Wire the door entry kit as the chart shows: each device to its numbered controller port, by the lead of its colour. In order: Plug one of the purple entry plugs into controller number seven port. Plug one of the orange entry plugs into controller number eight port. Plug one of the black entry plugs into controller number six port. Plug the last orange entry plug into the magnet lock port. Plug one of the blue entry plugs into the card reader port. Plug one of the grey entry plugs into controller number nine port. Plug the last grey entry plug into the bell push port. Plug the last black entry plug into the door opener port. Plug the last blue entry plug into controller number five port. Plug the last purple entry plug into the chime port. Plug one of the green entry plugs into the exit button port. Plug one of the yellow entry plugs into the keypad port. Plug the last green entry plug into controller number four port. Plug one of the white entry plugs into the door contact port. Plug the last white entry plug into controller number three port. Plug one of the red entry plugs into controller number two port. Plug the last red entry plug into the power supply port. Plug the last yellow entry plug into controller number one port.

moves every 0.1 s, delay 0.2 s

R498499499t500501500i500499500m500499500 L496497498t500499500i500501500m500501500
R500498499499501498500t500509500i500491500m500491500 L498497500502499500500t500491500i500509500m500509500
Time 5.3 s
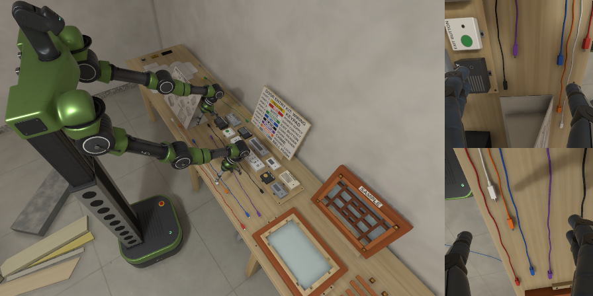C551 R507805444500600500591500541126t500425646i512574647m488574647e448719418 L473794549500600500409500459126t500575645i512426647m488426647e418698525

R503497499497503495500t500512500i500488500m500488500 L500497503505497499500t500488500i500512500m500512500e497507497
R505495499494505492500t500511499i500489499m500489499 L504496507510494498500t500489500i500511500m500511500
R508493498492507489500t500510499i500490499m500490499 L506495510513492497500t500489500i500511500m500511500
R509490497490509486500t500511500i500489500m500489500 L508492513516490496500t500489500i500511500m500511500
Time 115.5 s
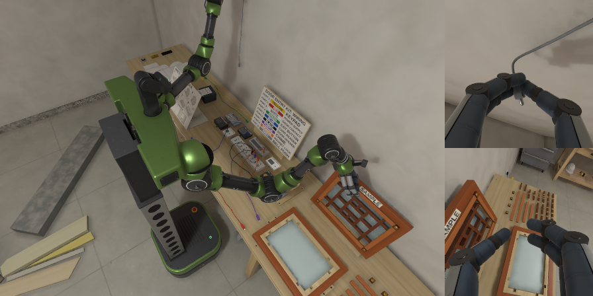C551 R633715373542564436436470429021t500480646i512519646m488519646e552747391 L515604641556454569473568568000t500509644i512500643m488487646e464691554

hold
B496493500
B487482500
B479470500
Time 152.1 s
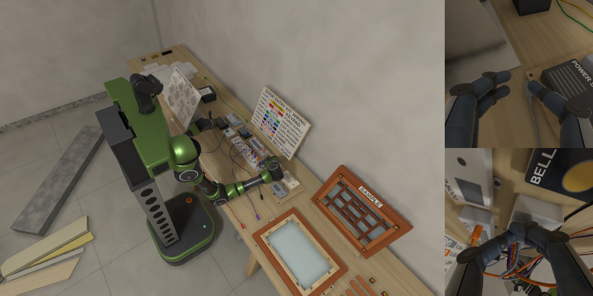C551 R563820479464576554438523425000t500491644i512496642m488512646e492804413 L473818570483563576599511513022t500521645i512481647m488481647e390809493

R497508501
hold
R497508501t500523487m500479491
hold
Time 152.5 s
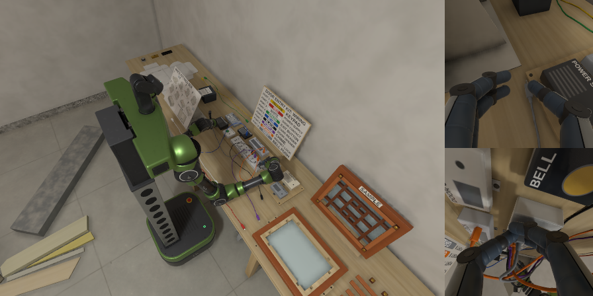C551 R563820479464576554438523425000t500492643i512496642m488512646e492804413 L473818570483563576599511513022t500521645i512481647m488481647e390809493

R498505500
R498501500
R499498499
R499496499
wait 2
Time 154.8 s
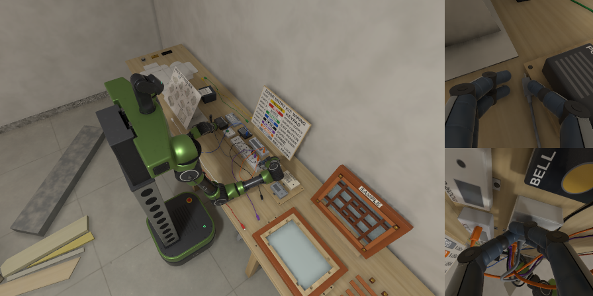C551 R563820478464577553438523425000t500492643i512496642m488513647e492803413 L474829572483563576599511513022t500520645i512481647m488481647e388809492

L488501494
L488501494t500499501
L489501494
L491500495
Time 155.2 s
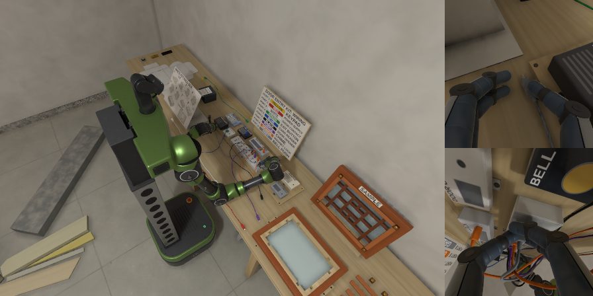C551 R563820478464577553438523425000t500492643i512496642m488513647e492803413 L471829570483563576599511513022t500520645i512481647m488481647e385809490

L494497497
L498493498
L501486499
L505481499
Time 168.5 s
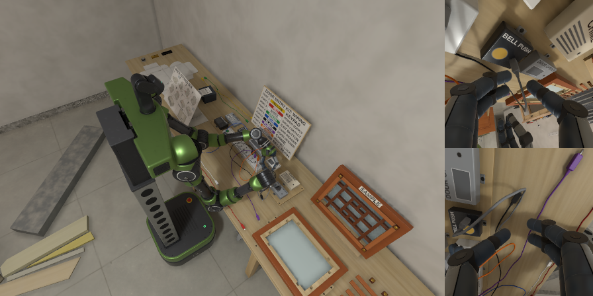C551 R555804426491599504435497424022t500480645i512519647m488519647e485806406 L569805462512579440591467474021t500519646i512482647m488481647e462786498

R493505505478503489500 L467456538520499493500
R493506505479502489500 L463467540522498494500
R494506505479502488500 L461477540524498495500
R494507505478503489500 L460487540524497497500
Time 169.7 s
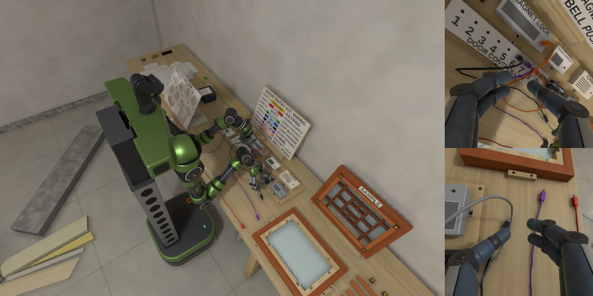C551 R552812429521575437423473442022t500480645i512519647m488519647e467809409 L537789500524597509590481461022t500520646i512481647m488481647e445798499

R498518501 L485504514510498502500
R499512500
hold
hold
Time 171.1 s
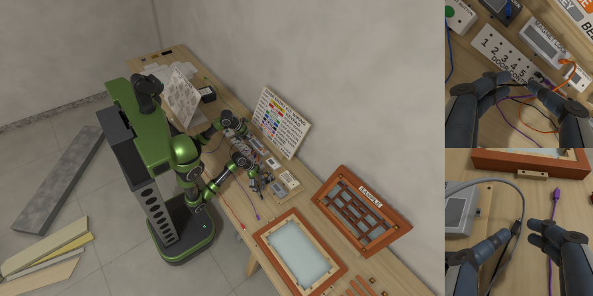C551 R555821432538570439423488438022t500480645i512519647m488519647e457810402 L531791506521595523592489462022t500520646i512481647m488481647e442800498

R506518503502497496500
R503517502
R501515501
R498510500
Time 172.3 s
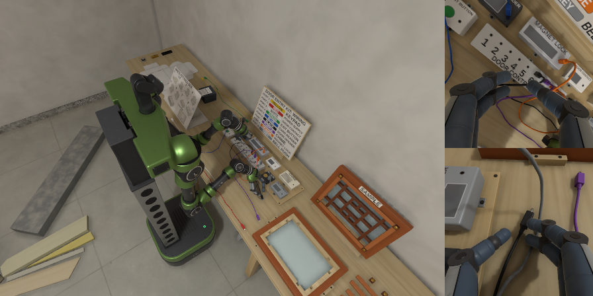C551 R556831431540569440421492439020t500480645i512519647m488515645e456810401 L531791506521595523592489462022t500520646i512481647m488481647e442800498

R507503490498515509500m500509503
R506502493498511507500
Rm500508503
Rt500499501
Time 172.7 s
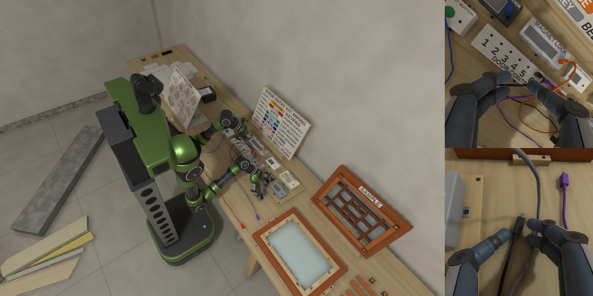C551 R558831428522570433414482453021t500480645i512519647m488518646e464810407 L531791506521595523592489462022t500520646i512481647m488481647e442800498

hold
Rm500503501
Rt500498501m500501500
Rm500499500
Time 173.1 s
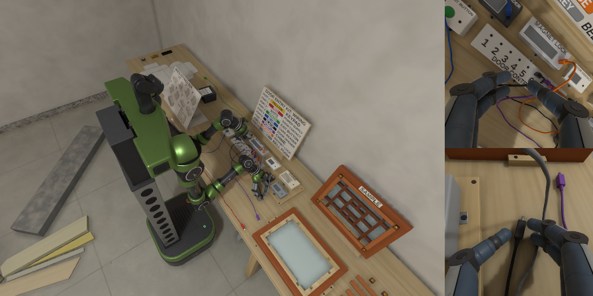C551 R558831428519570431413480456023t500481645i512519647m488524648e465810408 L531791506521595523592489462022t500520646i512481647m488481647e442800498

R499502498m500498499
R499502497m500497499
R499502496t500497501m500496499
hold
R500502496m500497500
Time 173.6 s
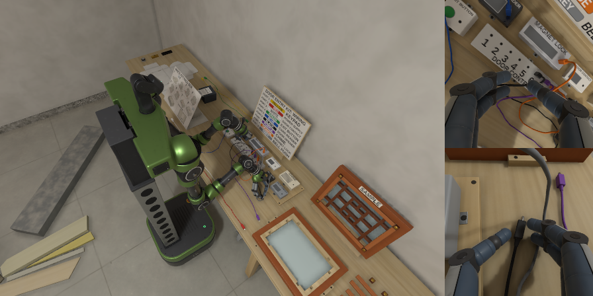C551 R558831427519570431413480456022t500481645i512519647m488522647e465810408 L531791506521595523592489462022t500520646i512481647m488481647e442800498

Rt500497502m500497499
hold
R499502498
Rt500498501i500499500
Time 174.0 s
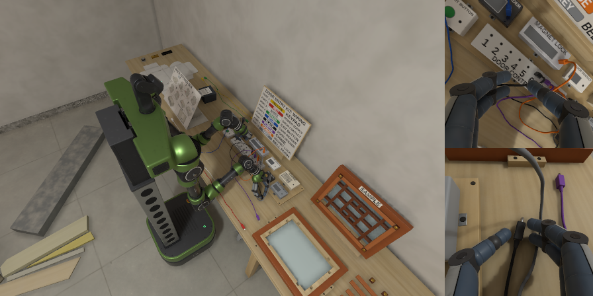C551 R558831427519570431413480456021t500481645i512519647m488520647e465810408 L531791506521595523592489462022t500520646i512481647m488481647e442800498

Rt500505500i500495500m500495500
Ri500495500
Rt500505500i500495500
Rt500505500i500494500m500496501
Rt500505500i500494500m500496501
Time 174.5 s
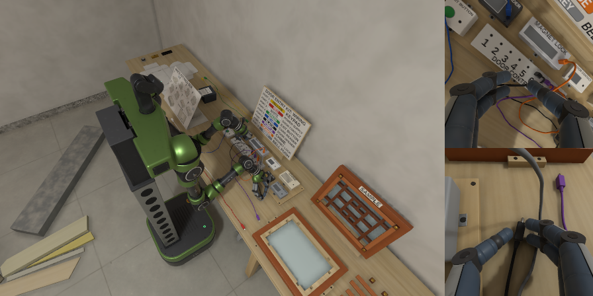C551 R558831427519570431413480456013t500485646i512515647m488516646e465810408 L531791506521595523592489462022t500520646i512481647m488481647e442800498

Rt500506500i500494500m500495500
Rt500503500i500494500m500494500
Ri500499499m500498499
Rt500511494i500492496m500490496
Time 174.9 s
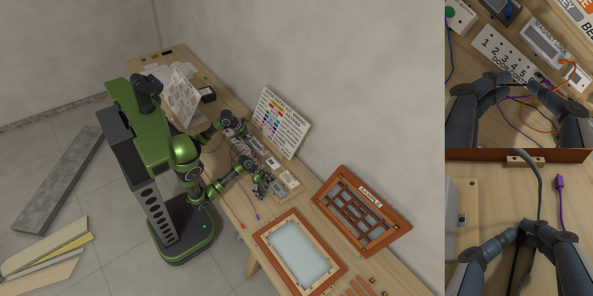C551 R558831427518570431413479456005t500490646i512509647m488515647e465810408 L531791506521595523592489462022t500520646i512481647m488481647e442800498

Rt500521488i500486492m500482492
Rt500525484i500482491m500476490
Rt500522487i500485492m500476490
Rt500520488m500475489
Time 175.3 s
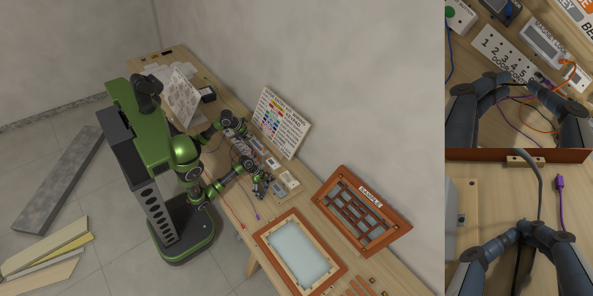C551 R558831427518570431413479456000t500495644i512502643m488516646e465810408 L531791506521595523592489462022t500520646i512481647m488481647e442800498

Rt500519489m500476490
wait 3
Rm500475489
hold
hold
R499496500501500499500
R498487502502500498500
R495475505505499497500t500519490m500474488
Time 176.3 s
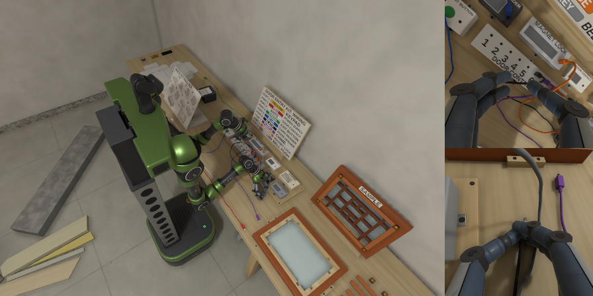C551 R558831427518570431413479456000t500495643i512500643m488516647e465810408 L531791506521595523592489462022t500520646i512481647m488481647e442800498

R490465508509498496500t500513494i500493497m500478491
R485460508514497497500t500507497i500498499m500483493
R482460508518497499500t500506498i500499500m500485494
R480461506521497501500t500508497i500498499m500484494
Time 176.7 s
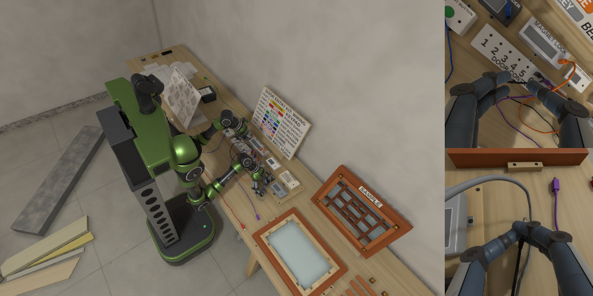C551 R556821429522576438413487453000t500494644i512500643m488515647e464810407 L531791506521595523592489462022t500520646i512481647m488481647e442800498

R481463505522496501500t500511495i500496498m500482493
R484464502523496502500t500514493i500493497m500481492
R489464499523497502500t500517491i500492495m500479490
R497464496523498502500t500519489i500490494m500477489
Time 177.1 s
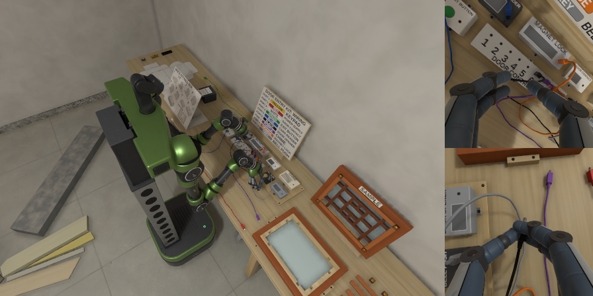C551 R550809431524589460415499447000t500493644i512500643m488515647e463810406 L531791506521595523592489462022t500520646i512481647m488481647e442800498

R505464494523498502500t500517491i500492495m500478490
R513467492523498502500t500518490i500492495m500477489
R520470490523497502500t500512495i500496498m500481492
R525475490523497503500t500506498i500501500m500485494
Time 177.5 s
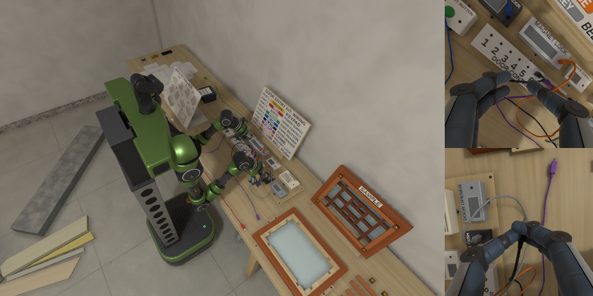C551 R551798431522597486416511446000t500494644i512499642m488515647e469809408 L531791506521595523592489462022t500520646i512481647m488481647e442800498

R530481489523496504500
R533486490523496505500i500499500m500486494
R535491490522496505500
R536496491522495506500
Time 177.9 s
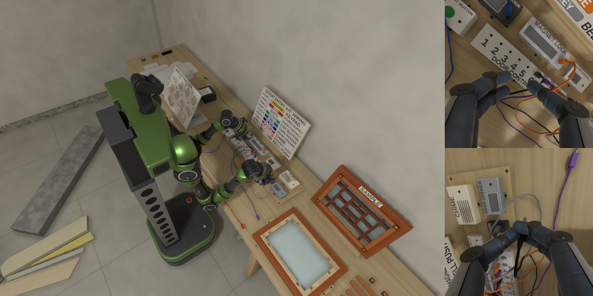C551 R561791428518598513418522447000t500493645i512501643m488515647e481807406 L531791506521595523592489462022t500520646i512481647m488481647e442800498

R536500492522495506500
R536505492522495507500
R535509493522495508500
R533514494521495509500
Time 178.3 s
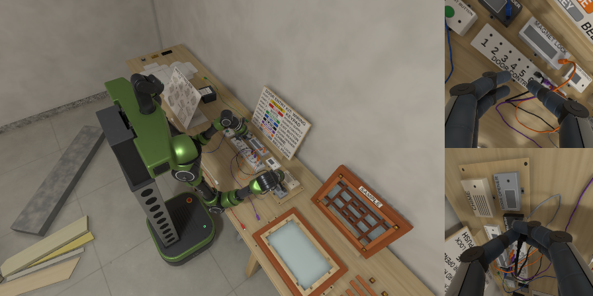C551 R573791426509592538419529449000t500493645i512501644m488515647e491804401 L531791506521595523592489462022t500520646i512481647m488481647e442800498

R531519494520495510500
R527524495519496511500
R522528496517497511500
R516532497513498510500t500509496i500498499m500485494
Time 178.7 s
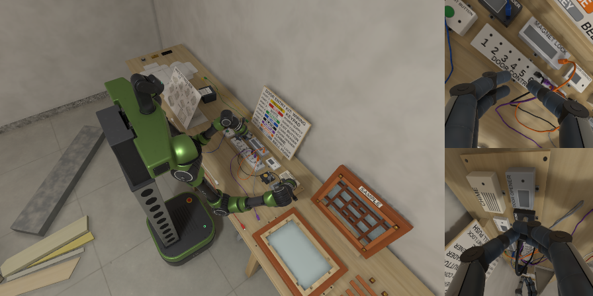C551 R584797424495581559418531451000t500493645i512501644m488515647e499801396 L531791506521595523592489462022t500520646i512481647m488481647e442800498

R512534499508499508500t500508496i500499499m500486494
R507533499504500507500t500509496i500498499m500485494
R503530500502500506500
R501522500t500507497i500499499m500486494
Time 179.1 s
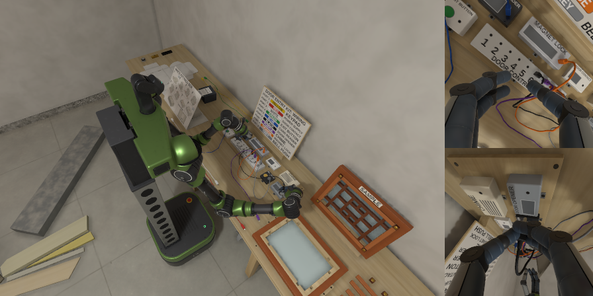C551 R589808424485572568416527453000t500493645i512501643m488515647e501799394 L531791506521595523592489462022t500520646i512481647m488481647e442800498

hold
hold
hold
hold
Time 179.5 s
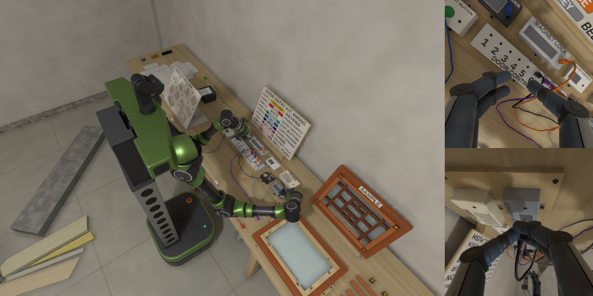C551 R589814423483570569415525453000t500493645i512501643m488515647e502799394 L531791506521595523592489462022t500520646i512481647m488481647e442800498

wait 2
R499502500500500499500
R500504501500500498500
R500506501501500498500
R499507501
R498507500500500499500
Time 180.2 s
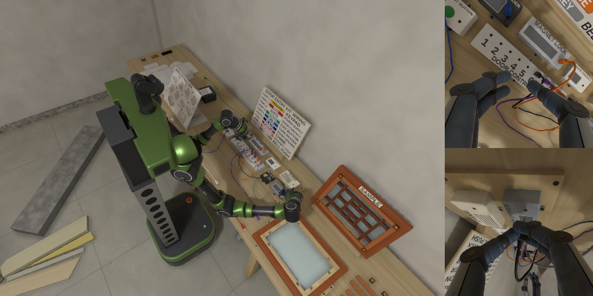C551 R590815424484571569415526453000t500493645i512501643m488515646e501799394 L531791506521595523592489462022t500520646i512481647m488481647e442800498

R498507500
R498507501
R498507501
R498507501
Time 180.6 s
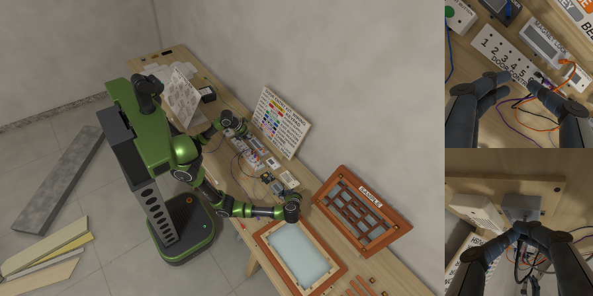C551 R589817424484571569416527453000t500493645i512501643m488515646e500800395 L531791506521595523592489462022t500520646i512481647m488481647e442800498

R498508501t500510495i500497498m500484493
R498508502t500513494i500495498m500483493
R498508502t500516492i500493497m500481492
R498508502t500518491i500492496m500480491
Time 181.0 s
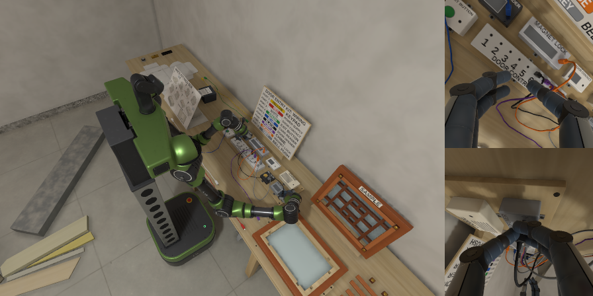C551 R589819424485571569416527453000t500492644i512500643m488513645e500800395 L531791506521595523592489462022t500520646i512481647m488481647e442800498

R498509502t500520489i500491495m500478490
Rt500521488i500490494m500477489
R498506501
Rt500521489i500491495
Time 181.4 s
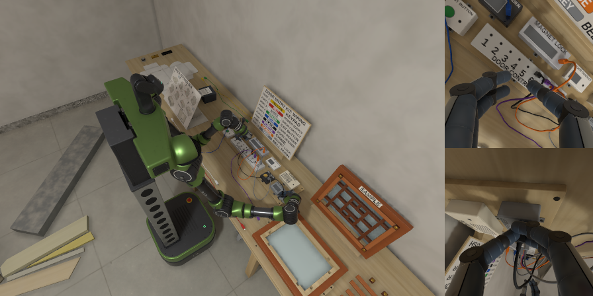C551 R589821424485570569416527454000t500493644i512498642m488513645e500800395 L531791506521595523592489462022t500520646i512481647m488481647e442800498

R497507502
hold
R497506502
R498503501
R498499500
R499497500
R499495500
R499495500
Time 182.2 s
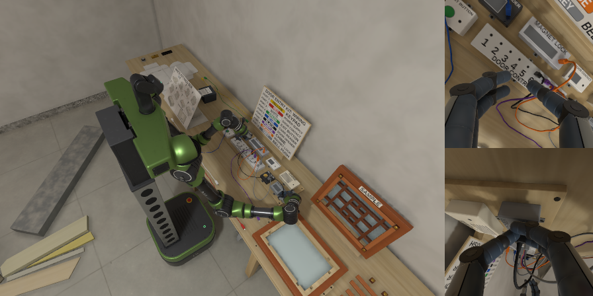C551 R589821424485571569416527454000t500493644i512498642m488514645e500800395 L531791506521595523592489462022t500520646i512481647m488481647e442800498

Rt500518490i500493496m500478489
Rt500519490m500476489
Rt500520489i500491495m500475488
hold
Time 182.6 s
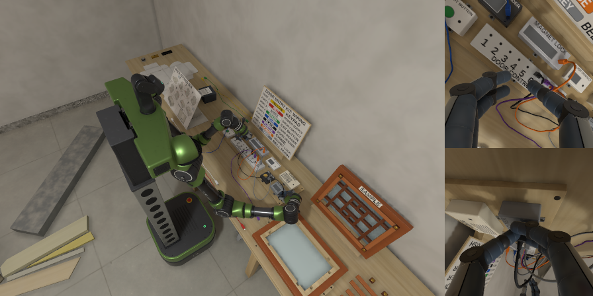C551 R590820424484571569416527453000t500493644i512498642m488514646e500800395 L531791506521595523592489462022t500520646i512481647m488481647e442800498

hold
Rt500511495i500496498m500487495 L490502506502499500500
Rt500499500i500500501m500499500 L481504512504497501500
Rt500498500i500501500m500501500 L470507518508495502500
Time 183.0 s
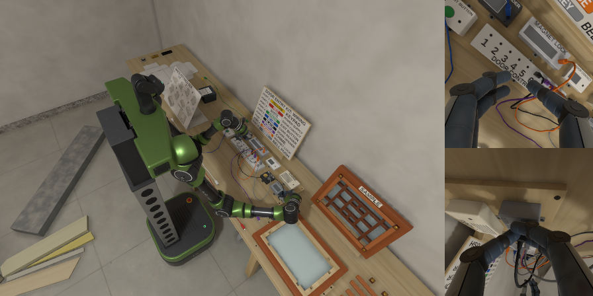C551 R590820424484571569416527453000t500493644i512498642m488514646e500800395 L531791506521595523592489462022t500520646i512481647m488481647e441800498

R498498500t500497500i500502500m500502500 L464509522512493503500
R499500500t500497499i500504499m500503499 L461510524515492504500
R499500499t500491500i500513501m500507499 L460510525516492504500
R500492494t500491501i500515503m500506500 L462510524515492504500
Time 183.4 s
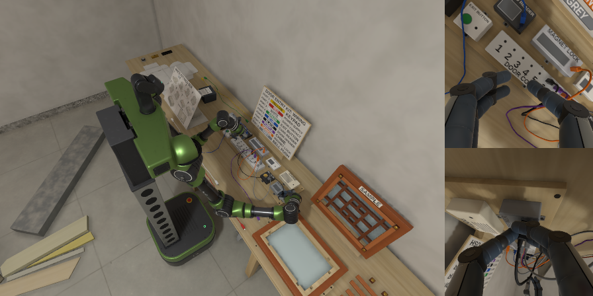C551 R589819424485571569416527453001t500490645i512499642m488517647e500800395 L522793512517593533594495467022t500520646i512481647m488481647e433804498

R500482489i500514503m500502500 L465509522513493504500
R499473487496500498500i500509503m500498501 L470508519510494503500
R496470487490499497500t500498500i500506502m500497500 L476506516507496502500
R494471489484499495500 L484504510
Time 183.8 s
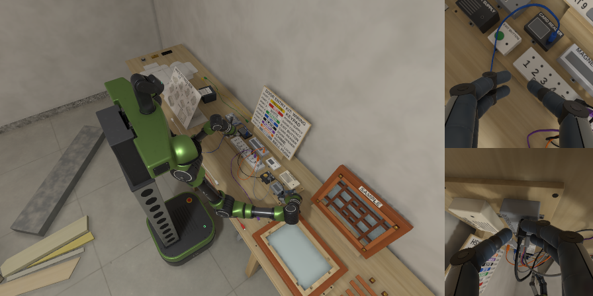C551 R590816421485571569416527454019t500481645i512514645m488522646e501799394 L510797520510587549597504475022t500520646i512481647m488481647e423807497

R492473491480499495500t500499500
R490477494477498494500m500499500 L496500502
R488480496476498494500
R486483497476498493500
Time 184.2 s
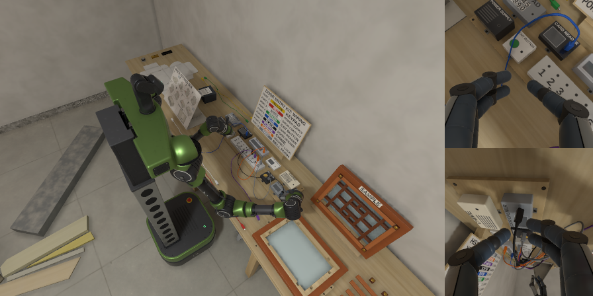C551 R588807417488583555418523448022t500480645i512518646m488520646e503799395 L505798523507584553597506478022t500520646i512481647m488481647e420808497

R484485499476499493500
R483487499476499493500
R483489500476499494500
R483491500476498494500
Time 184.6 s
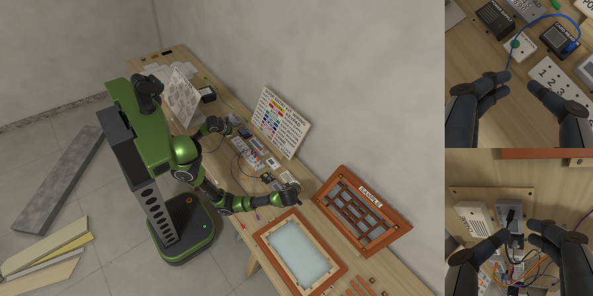C551 R584802416495595529420514442022t500480645i512519646m488519646e501800399 L505798524507584553597506478022t500520646i512481647m488481647e420808497

R483492500476498494500
R482493500476498493500
R481494500476498493500
R481495500476499493500
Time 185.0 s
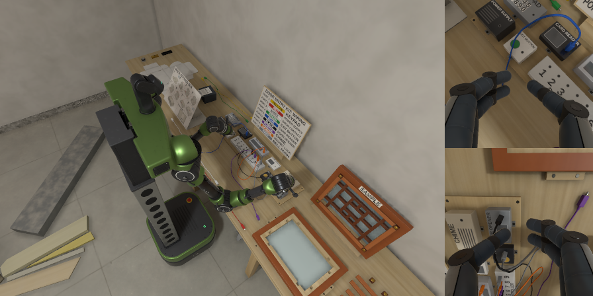C551 R579800415502600502422503438022t500480645i512519646m488519646e498801404 L505798524507584553597506478022t500520646i512481647m488481647e420808497

R481496499476499493500
R481497499476499494500
R480497499475498494500
R480498499475498494500
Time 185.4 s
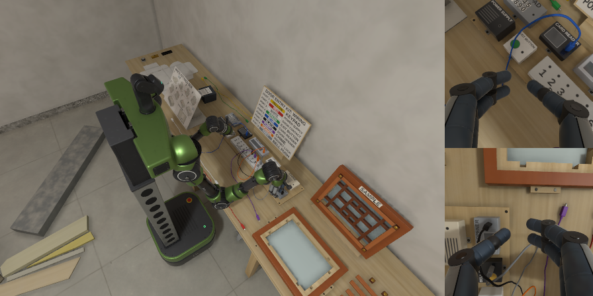C551 R573799414510596475422492438022t500480645i512519646m488519646e492804409 L505798524507584553597506478022t500520646i512481647m488481647e420808497

R479499499476498493500
R479499499477499493500
R479499499479499494500
R480499498481499495500
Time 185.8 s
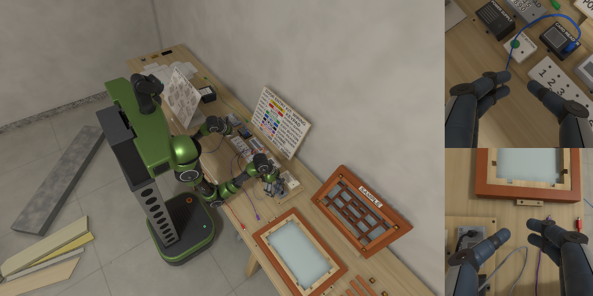C551 R567798413518584449423480440022t500480645i512519646m488519646e482807412 L505798524507584553597506478022t500520646i512481647m488481647e420808497

R481500498484499496500
R483500498487499496500
R485500498489499497500
R490500498493500498500
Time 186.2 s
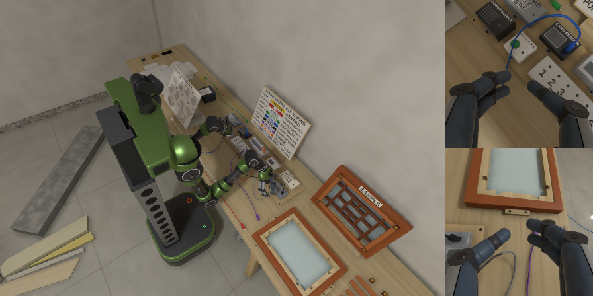C551 R561798412523571433422472444022t500480645i512519646m488519646e474809411 L505798524507584553597506478022t500520646i512481647m488481647e420808497

R494500499
hold
hold
hold
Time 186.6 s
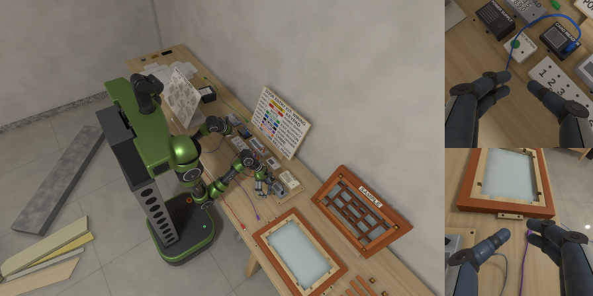C551 R558798412524565428421470446022t500480645i512519646m488519646e470809410 L505798524507584553597506478022t500520646i512481647m488481647e420808497

B497498500
B487490500
B474481500
B466474500
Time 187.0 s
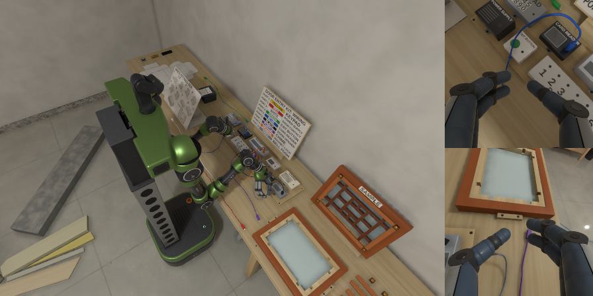C551 R557798410524564427421469447022t500480645i512519646m488519646e469809407 L504799522507585553597506478022t500520646i512481647m488481647e419808494

B464473500
B469477500
B480485500
hold
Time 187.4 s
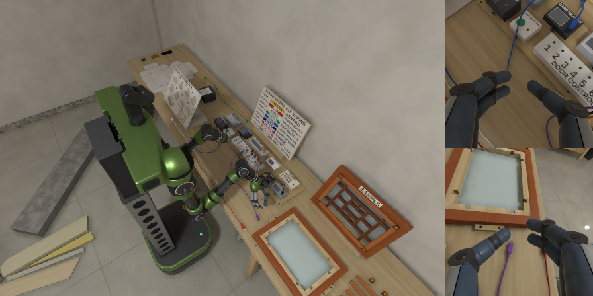C551 R550798390524565428421470446022t500480645i512519646m488519646e463809390 L496797502507584554597506478022t500520646i512481647m488481647e412808477

hold
hold
hold
hold
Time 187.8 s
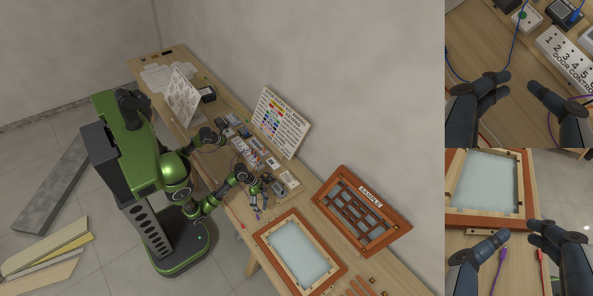C551 R550798391524564427421469446022t500480645i512519646m488519646e462809388 L497798503507585553597506478022t500520646i512481647m488481647e411808475

hold
hold
hold
hold
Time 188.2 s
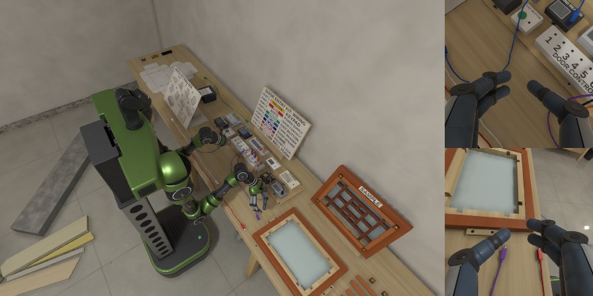C551 R550798389524565428421470446022t500480645i512519646m488519646e462809388 L496798501507584553597506478022t500520646i512481647m488481647e411808475

hold
hold
R499508501 L491496504501500500500
R499517503 L483493511501499501500
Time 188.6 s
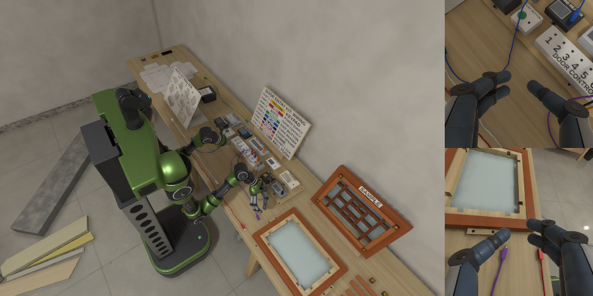C551 R550798390524565428421470446022t500480645i512519646m488519646e462809388 L496798502507584553597506478022t500520646i512481647m488481647e411808475

R499527506 L474491518503499502500
R499533507500499499500 L466490524504498503500
R499535505 L458492529506498504500
R499534503 L452495533507497505500
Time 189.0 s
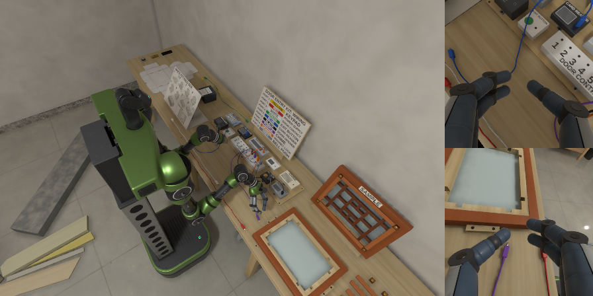C551 R550805391524565428421470446022t500480645i512519646m488519646e459810386 L489796507505583556597508479022t500520646i512481647m488481647e408809476

R499529501 L450503535507497507500
R499524501 L450511536508497510500
R500515500 L450518536508497511500
R499508500 L451523535508497511500
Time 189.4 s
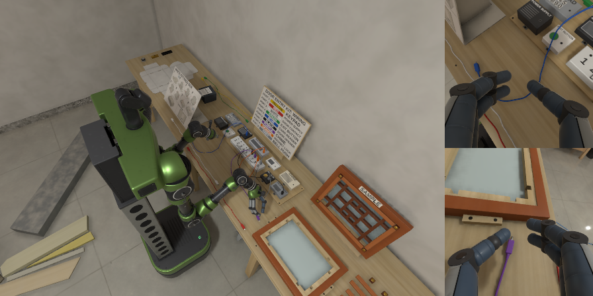C551 R550816392525564428421470446022t500480645i512519646m488519646e454810384 L473796519498579562597517483022t500520646i512481647m488481647e397810476

L451525533508497509500
L452526531507497507500
L455526528507497505500
L460526525507497503500
